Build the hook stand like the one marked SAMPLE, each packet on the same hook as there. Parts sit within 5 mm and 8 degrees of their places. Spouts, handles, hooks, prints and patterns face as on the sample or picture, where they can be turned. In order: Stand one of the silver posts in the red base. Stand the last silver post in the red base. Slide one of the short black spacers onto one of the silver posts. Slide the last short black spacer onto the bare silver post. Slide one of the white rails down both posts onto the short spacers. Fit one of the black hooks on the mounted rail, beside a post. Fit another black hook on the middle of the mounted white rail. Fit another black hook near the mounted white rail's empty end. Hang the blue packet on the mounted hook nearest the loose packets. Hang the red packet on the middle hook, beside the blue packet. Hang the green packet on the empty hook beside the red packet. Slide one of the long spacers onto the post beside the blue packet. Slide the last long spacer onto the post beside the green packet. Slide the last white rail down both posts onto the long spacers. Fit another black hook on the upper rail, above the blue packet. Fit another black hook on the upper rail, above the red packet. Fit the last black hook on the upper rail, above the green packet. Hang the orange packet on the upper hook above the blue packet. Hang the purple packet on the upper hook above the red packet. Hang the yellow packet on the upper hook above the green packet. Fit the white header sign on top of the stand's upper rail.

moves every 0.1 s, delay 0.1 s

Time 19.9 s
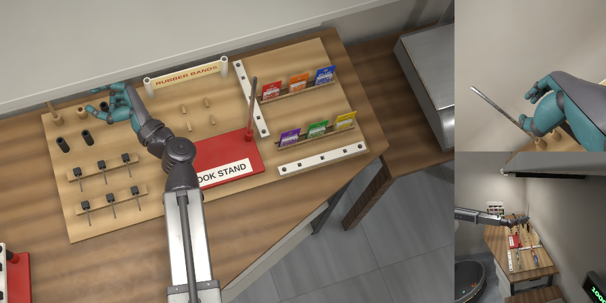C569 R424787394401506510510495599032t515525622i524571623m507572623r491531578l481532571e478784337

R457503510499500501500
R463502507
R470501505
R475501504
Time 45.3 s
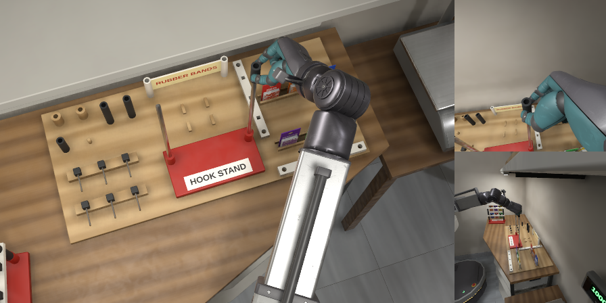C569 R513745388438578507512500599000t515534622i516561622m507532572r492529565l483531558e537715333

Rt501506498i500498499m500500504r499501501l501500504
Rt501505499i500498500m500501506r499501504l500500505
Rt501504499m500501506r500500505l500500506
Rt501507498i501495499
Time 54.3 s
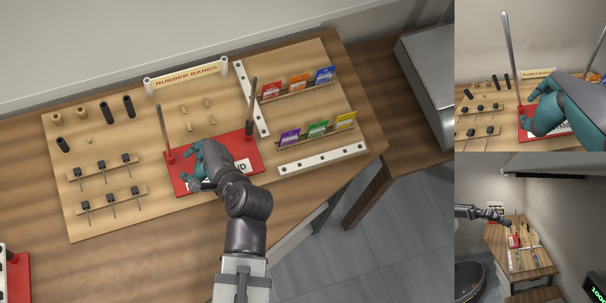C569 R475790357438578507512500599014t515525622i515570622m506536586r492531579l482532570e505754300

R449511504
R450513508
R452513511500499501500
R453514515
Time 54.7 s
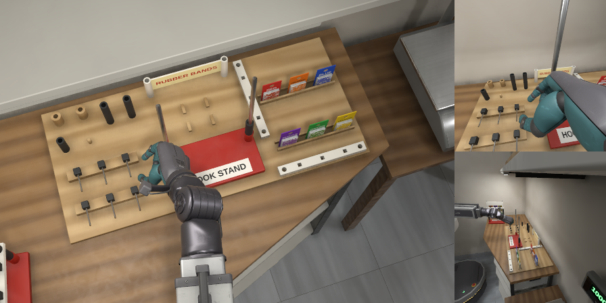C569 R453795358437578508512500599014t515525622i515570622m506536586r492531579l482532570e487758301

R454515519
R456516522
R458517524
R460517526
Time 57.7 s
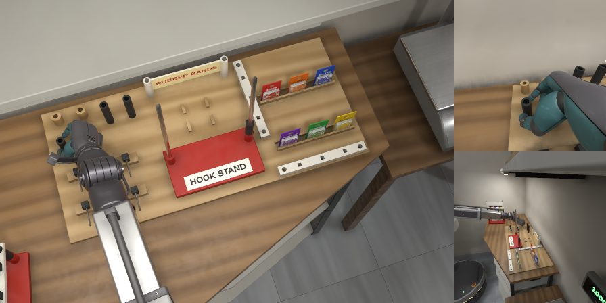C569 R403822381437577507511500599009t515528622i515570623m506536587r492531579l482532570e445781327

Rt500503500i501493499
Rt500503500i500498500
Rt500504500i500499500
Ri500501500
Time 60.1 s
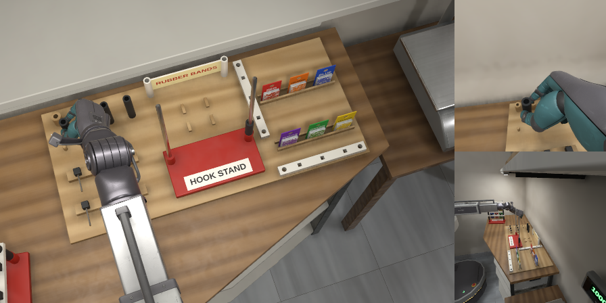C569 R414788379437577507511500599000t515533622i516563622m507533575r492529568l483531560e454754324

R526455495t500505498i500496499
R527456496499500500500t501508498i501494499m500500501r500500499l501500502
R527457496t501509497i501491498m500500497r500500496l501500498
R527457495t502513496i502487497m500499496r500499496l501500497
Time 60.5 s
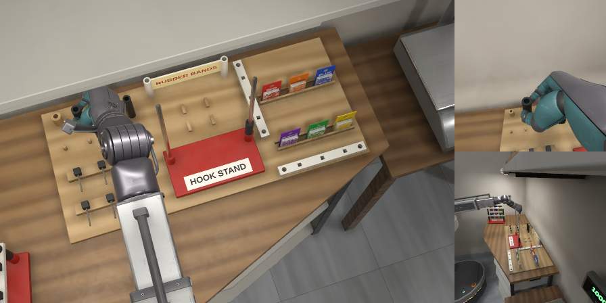C569 R426768376437577507512501599000t515534622i516563622m507534579r492530572l483531564e463737321

R528458495t501514495i502485496m500499496r500499496l501500496
R530459496t501513495m500499496r500499496l501500497
R532459496t501512496i502488497m500499496r500500496l501500497
R533461496t501510497i501491498m500500496r500500496
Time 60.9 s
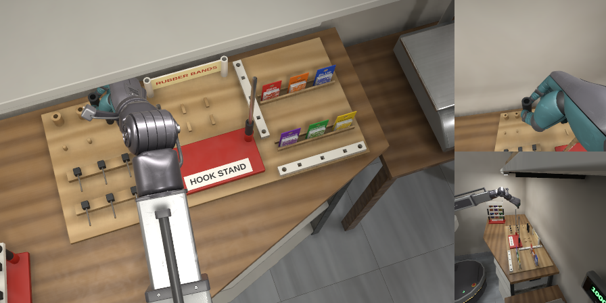C569 R439749374437577507512501599000t515535622i516562622m507533574r492529567l483531559e474722319

R535463496t501511496i501490498m500500497r500500496
R539467496m500500497
R542471497t501509497i501490498
R544481498t501507498i501494499m501500500
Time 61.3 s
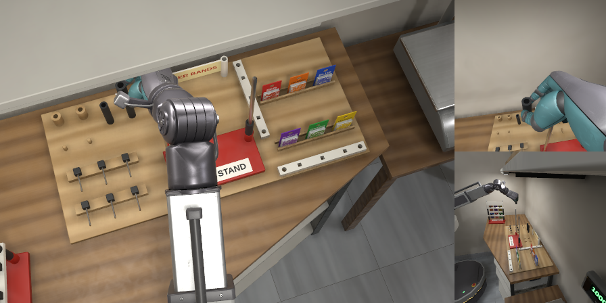C569 R456733372437577507512501599000t515534622i516562622m507532571r492529565l483531557e487708317

R546493499500500500500t501506498i501496499m500500502r500501500l501500502
R538508501t501505499i500497500m500501505r500501502l500500504
R524521503501500500500t501504499i500498500m500501506r499501504l500500506
R510525503t501503499i500499500m500501507r499501505l500500507
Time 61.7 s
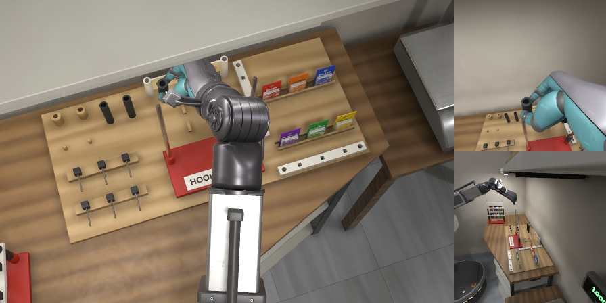C569 R473732371437577507511500599000t515534622i516562622m507533573r492529566l483531559e503705317

R500520502m500501506r499501505l500500506
R496512501t500503499m499501505l500501505
Rt500505498i500495499
Rt500508497i501492498m500500499r500499497l501500500
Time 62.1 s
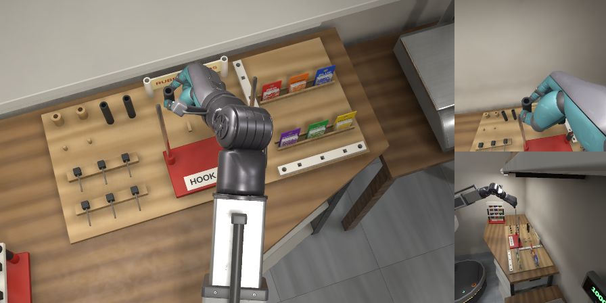C569 R474740372437577508511500599000t516534622i516563622m506534580r491530573l482531565e504713317

Rt500509497i501491498m500499496r500499496l501500497
Rt501511496i502489497l502500496
R498500501t502515494i502486496m500499496r500499496l501500496
R496501502i502485496m500499496r500499496l501500496
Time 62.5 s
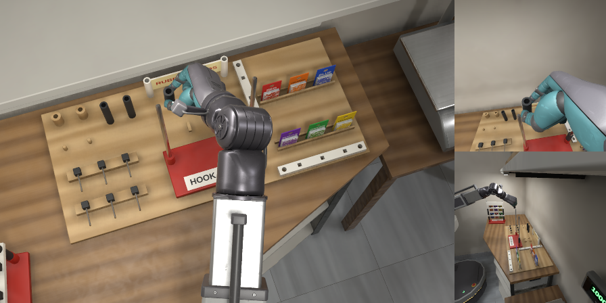C569 R474740372437577508512500599000t515534622i516562622m506533577r492530570l483531562e504713316

R495501502m501499496r500499496
R494500502m501499496r500500496l501500497
R494500501500500499500
R494501501t502514495m500500497r500500497
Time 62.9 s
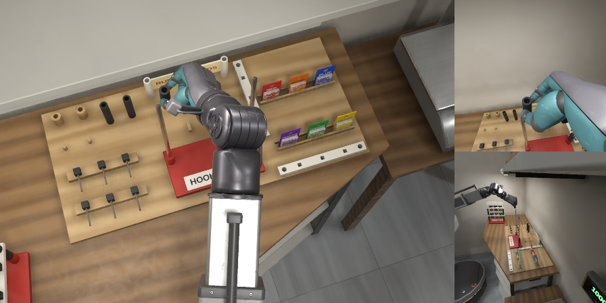C569 R471740372437577508511500599000t515535621i516562622m507532573r492529566l483531558e502713317

R494501502
R494500502
R495501501500501499500
R495501501
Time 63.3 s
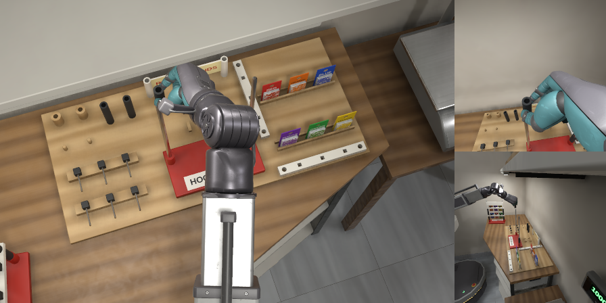C569 R469740372438578508512499599000t515535622i516562622m507532571r492529565l483531557e500713317

R495503502
R497504502
R499505501
R499506500
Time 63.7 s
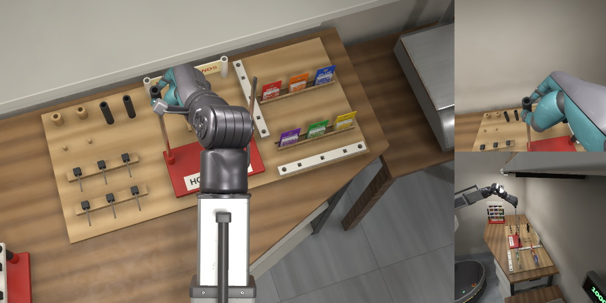C569 R467741373438578508512499599000t515535622i516562622m507532571r492529565l483531556e498713317

R499506500
R500506501
R500506501
R500506501
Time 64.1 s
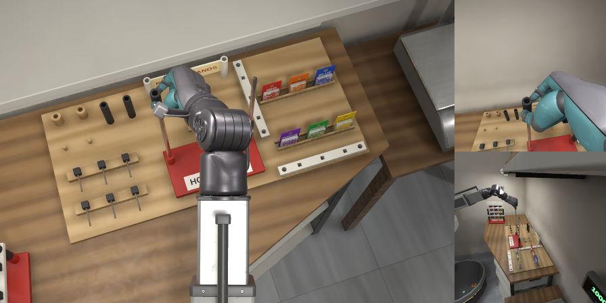C569 R467744373438578508512499599000t515535622i516562622m507532571r492529565l483531556e498715317

R500504501
hold
hold
R500502501
R500510501
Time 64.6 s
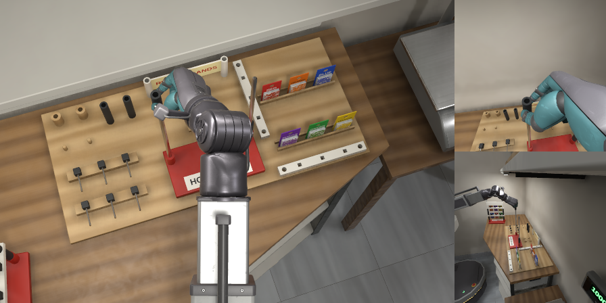C569 R467745373438578508512499599000t515535622i516562622m507532571r492529565l483531556e498717317

R500519501
R500528501
R500534501
R500536500
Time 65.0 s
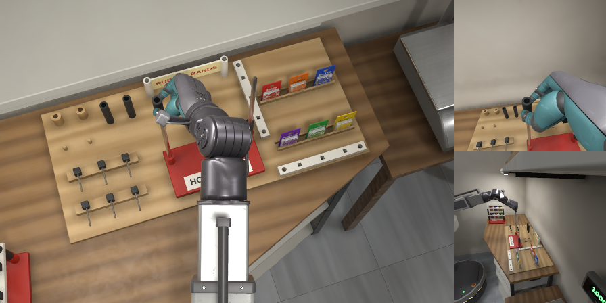C569 R467753373438578508512499599000t515535622i516562622m507532571r492529565l483531556e498723317

R500536500
R500536501
R500536501
R500536501
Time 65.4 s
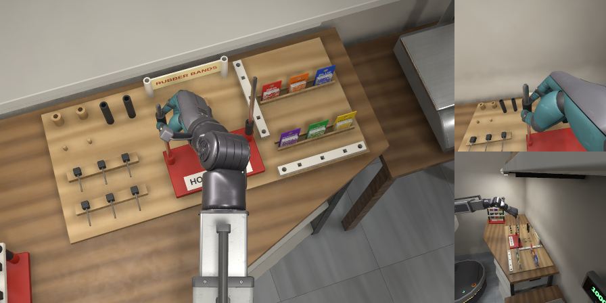C569 R467769373438578508512499599000t515535622i516562622m507532571r492529565l483531556e498737316

R500536501
R500536501499500499500
R500536500
R500536500
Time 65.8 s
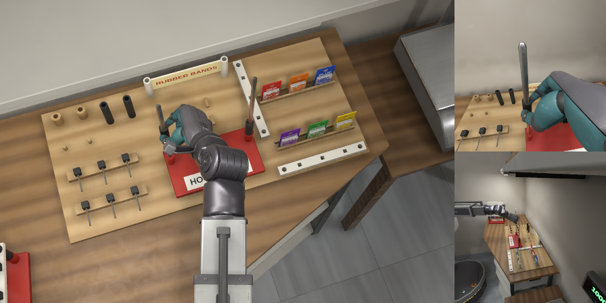C569 R467785373438578508512500599000t515535622i516562622m507532571r492529565l483531556e498750316

R500536501500500500500
R500535501
R500532501
R500525500
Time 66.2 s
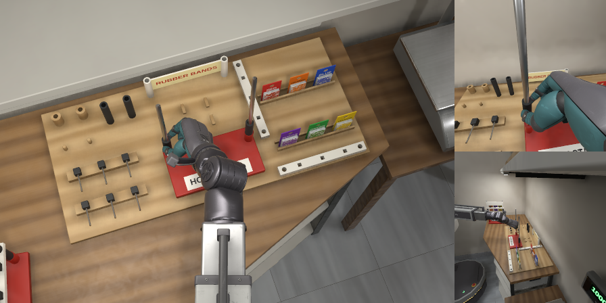C569 R467801373438578507512500599000t515535622i516562622m507532571r492529565l483531556e498763316

R500517500
R500509500
R500502501
hold
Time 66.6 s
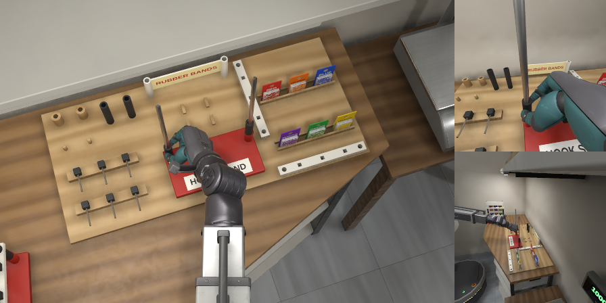C569 R467809373438578507512500599000t515535622i516562622m507532571r492529565l483531556e498769316

hold
Rt501508498i501491498
Rt500501500i500499500r500500499
Rt500499500i500501500r500500501
Rr499500500
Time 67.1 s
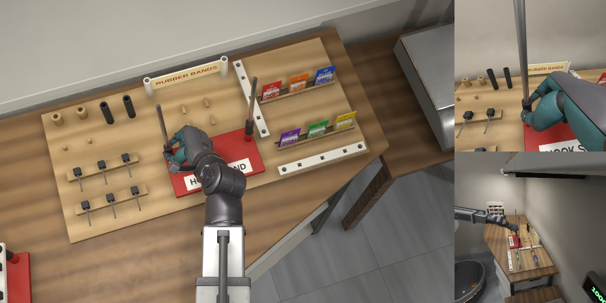C569 R467809373438578507512500599000t515534622i516563622m507532571r492529565l483531556e498769316

Rt500499499i500501500r500500499
Ri500501500r500500499
Rt500496499i499505500
Rt500493500i499507500m500500506r500501505l500500506
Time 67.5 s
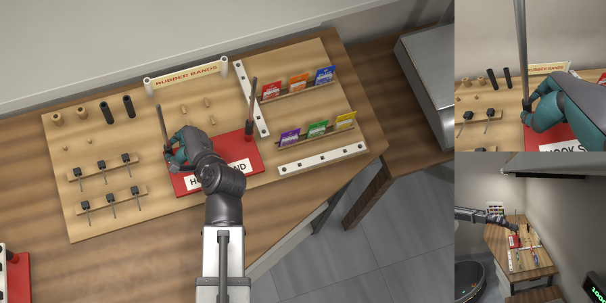C569 R467809373438578507512500599001t515532622i516564622m507532571r492528565l483531557e498769316

Rm499502511r499501506l499500505
Ri500502501m499502508l499501509
Rr500501503l499500505
Rm500501503r500501503l500500503
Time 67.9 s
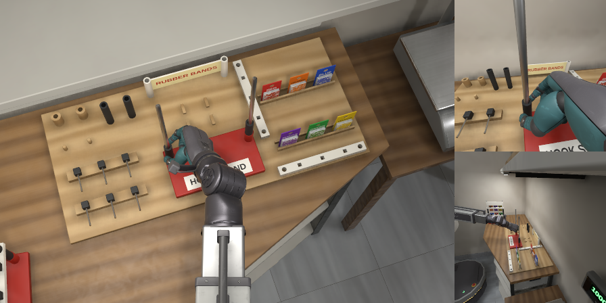C569 R467809373438578507512500599011t515526621i515571623m507534579r492529571l482531562e498769316

Rm500501503r500501503l500500505
Rm500501503r500501503
Rm500501503r500501503
Rm500501503r500501503l500501502
Rm500501503l500501502
Rm500501503
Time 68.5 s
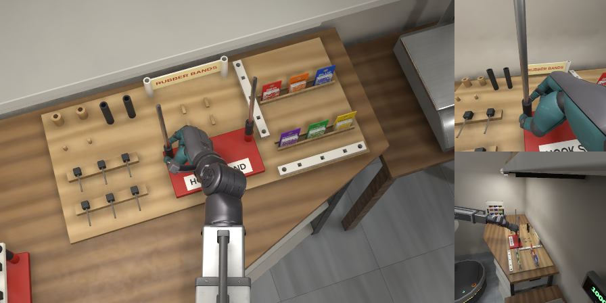C569 R467809373438578507512500599012t515526622i515570623m506536585r492531578l482532570e498769316

hold
R503499500t500498501i500502500
R511495499
R519490499t500498500
R525488498
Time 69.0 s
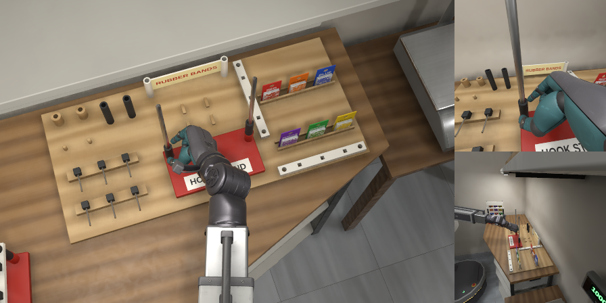C569 R471807372438578508512500599015t515524622i515571623m506536587r492532578l482532570e500768316

R531488498500499498500
R540490498500497495500
R546492499500495492500
R550495500500494489500
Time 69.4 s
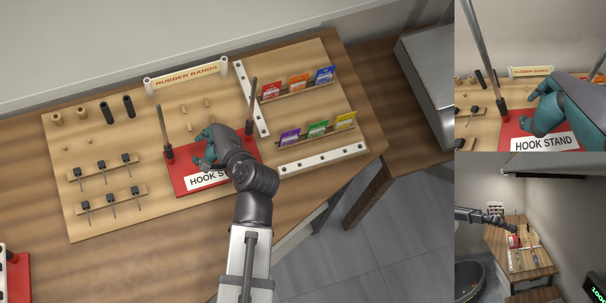C569 R486802371442581506509499600016t515523622i515572623m506536587r492532578l482532570e511763315

R551498501500494488500
R550500502500494488500
R550503503499493488500
R549505504499493488500
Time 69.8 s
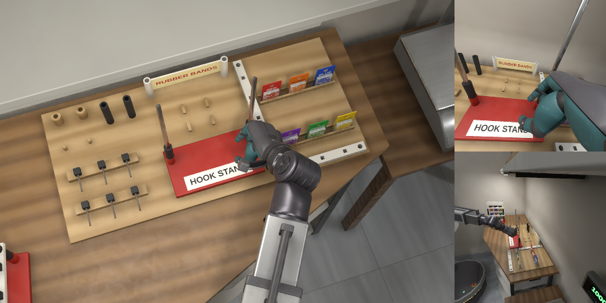C569 R509802371457590501499498600016t515523622i515572623m506536587r492532578l482532570e526759318

R549507505499493488500
R549509505499492488500
R548511506499492488500
R547514507499492487500
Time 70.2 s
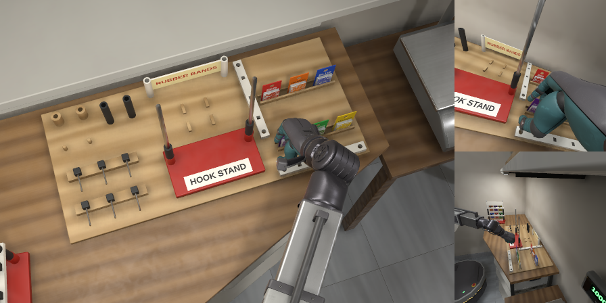C569 R532805373473596496487500599016t515523622i515572623m506536587r492532578l482532570e542758323

R545517507499491487500
R541519507499491487500
R534520506499491487500
R521518504499492489500
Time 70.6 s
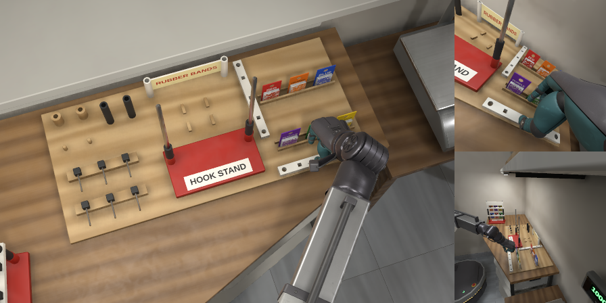C569 R552813376493599493475505597016t515523622i515572623m506536587r492532578l482532570e555761330

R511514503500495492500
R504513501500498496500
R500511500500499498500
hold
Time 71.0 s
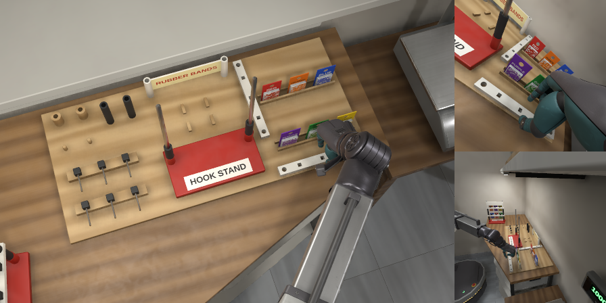C569 R557820377503600492469508595016t515523622i515572623m506536587r492532578l482532570e558765332

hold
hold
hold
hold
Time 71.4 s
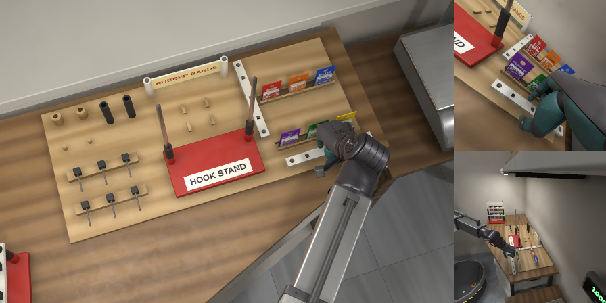C569 R557820377503600492469508595016t515523622i515572623m506536587r492532578l482532570e557766332

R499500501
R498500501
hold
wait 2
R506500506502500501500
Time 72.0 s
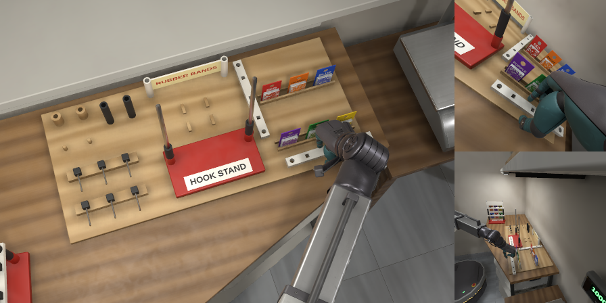C569 R556820377503600492469508595016t515523622i515572623m506536587r492532578l482532570e557766332

R512500511505499502500
R513500511505499502500
R510499509505499501500
R505499506
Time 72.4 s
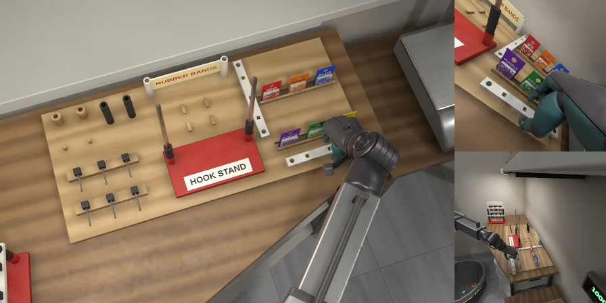C569 R561820381501600498467502595016t515523622i515572623m506536587r492532578l482532570e562768334

R501500502
hold
hold
R499507500
R499514500
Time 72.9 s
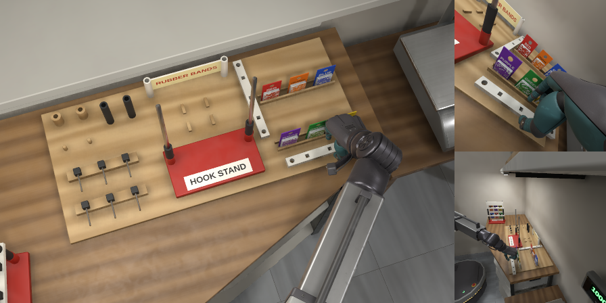C569 R562820382501600500467500594016t515523622i515572623m506536587r492532578l482532570e563768334

R499516501
R499514501
R499508500
hold
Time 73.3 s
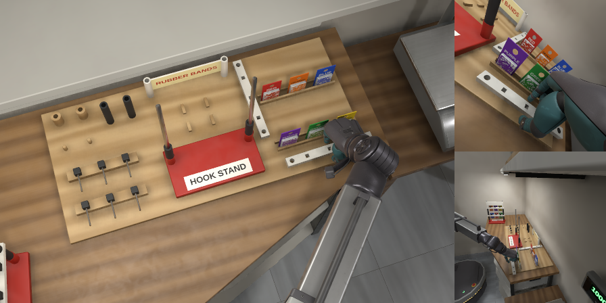C569 R562826382500600500467500594016t515523622i515572623m506536587r492532578l482532570e563773334

hold
hold
Rt500503500i500493499
Rt500505500i500491499
hold
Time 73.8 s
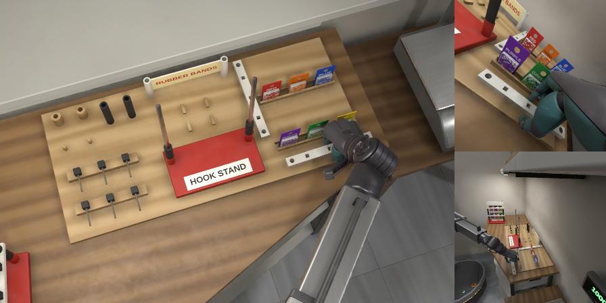C569 R562827382501600500467500594013t515524622i515569623m506536587r492532578l482532570e563774334

Rt500504500i500502500
Rt500504500
hold
Rt500499500
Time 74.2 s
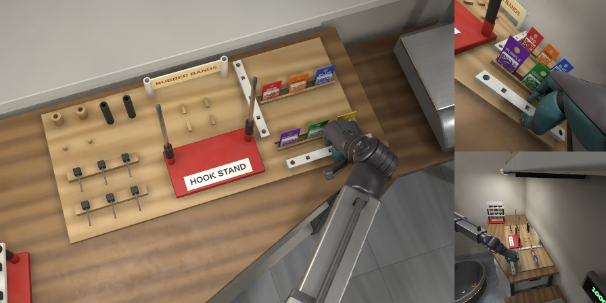C569 R562827382501600500467500594008t515529622i515568623m506536587r492532578l482532570e563774334

R499500501t501503499i501496500m500500499r500499499
Rt501508498i501491499m500498496r500499496l501500497
Rl502499496
Rt501508498i501493499m500498496r500499496
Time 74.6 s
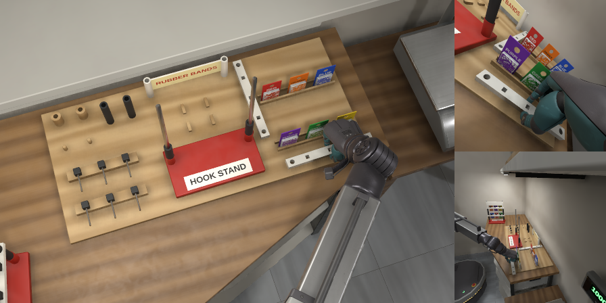C569 R562827382501600500467500594004t515531621i516565623m506535585r492531576l482532569e563774334

Ri501492499m500498496r500499496l502500496
Rt500508498m500498496r500499496l502500496
Rt501509497i501491498m500499496r500499496
Rm500499496r500499496l501499496
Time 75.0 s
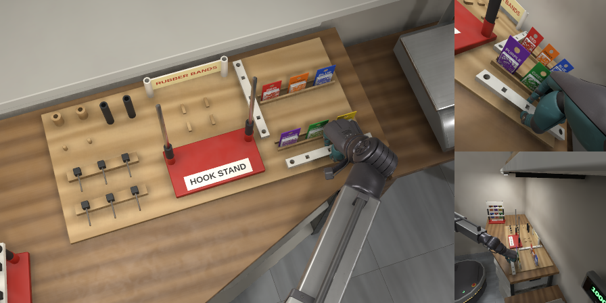C569 R562827382501600500467500594002t515532622i516564623m507533580r492530572l484531563e563774334

Rm500499496r500499496l500499496
Rm500499496r500499496
R499495500t500509498m500499496r500499496l500500498
R499487501m500499496r500499496
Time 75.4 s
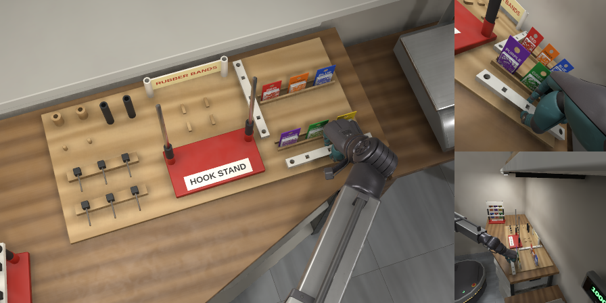C569 R562827382501600500467500594001t515532621i516564622m507532575r492529568l484530559e563774334

R500479499
R500472497501500501500m500500497r500500497l500501499
R500466491502499502500
R500459483503498502500
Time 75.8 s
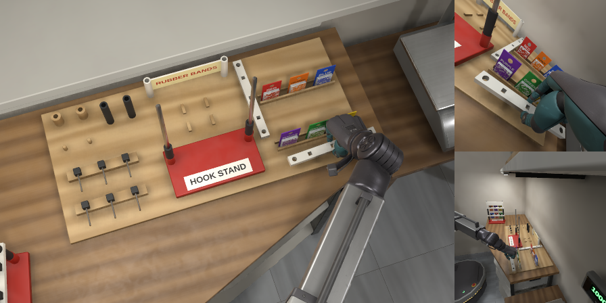C569 R562817380500600501467499594001t515532622i516564622m507532572r492528566l483531557e563767333

R499455477504498503500
R498453476504498503500t502510497m500501499r500501498
R495452478505498504500
R492452482505497504500
